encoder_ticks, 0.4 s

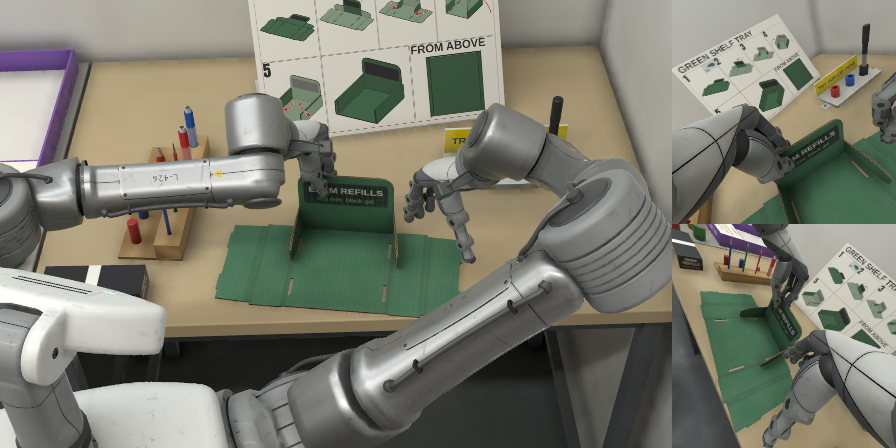R joints 23 135 -53 113 -25 35 134, 415 -504 101, -13 2 -99, 95 29 -12, 104, tips 9 -10 133, 25 112 135, 7 112 135, -12 113 131. L joints 103 0 -74 76 62 -66 81, 564 -372 95, -6 -18 -98, -89 45 -2, 0, tips 18 -45 134, 25 -58 135, 7 -57 135, -12 -55 131. Torso joints 560. Base. Camera -530 -152 1107, 70 -15 -70, -24 -97 -3
2306,3588,1449,3337,1763,2449,3569,104,9,-10,133,25,112,135,7,112,135,-12,113,131,3219,2046,1204,2912,2758,1294,2971,0,18,-45,134,25,-58,135,7,-57,135,-12,-55,131,560,0,0,2048

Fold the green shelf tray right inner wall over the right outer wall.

2333,3612,1318,3321,1849,2408,3607,104,9,-10,133,25,112,135,6,112,135,-12,113,131,3213,2043,1198,2910,2757,1295,2972,0,23,-81,113,20,-36,124,6,-47,129,-11,-48,128,559,0,0,2048
